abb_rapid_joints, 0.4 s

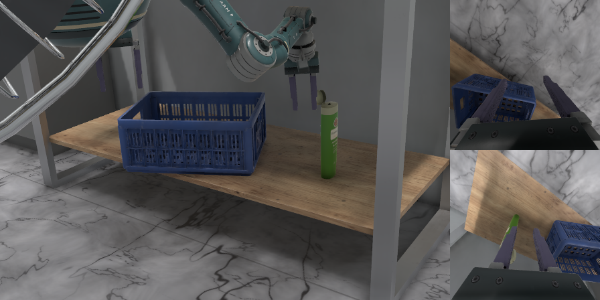R joints -28 27 53 106 41 -90 -18, 159 -497 251, 23 -13 -97, 30 95 -5, 35. L joints 69 1 -87 100 70 -96 98, 237 -47 323, 0 0 -100, 0 100 0, 80. Torso joints 201. Camera -1145 -139 682, 92 -11 -38, -14 -99 -6
T_ROB_R: MoveAbsJ [-27.6,27.1,53.4,105.6,41.2,-90.0,-18.5], vmax, fine, tool0;
T_ROB_R: g_MoveTo 35.2;
T_ROB_L: MoveAbsJ [69.2,0.6,-87.3,100.4,69.9,-95.9,98.2], vmax, fine, tool0;
T_ROB_L: g_MoveTo 80.0;
Set_torso [201.3];

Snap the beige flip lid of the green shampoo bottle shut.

T_ROB_R: MoveAbsJ [-23.4,22.9,56.7,115.4,36.4,-89.2,-5.9], vmax, fine, tool0;
T_ROB_R: g_MoveTo 0.0;
T_ROB_L: MoveAbsJ [69.2,0.6,-87.4,100.3,69.9,-95.9,98.2], vmax, fine, tool0;
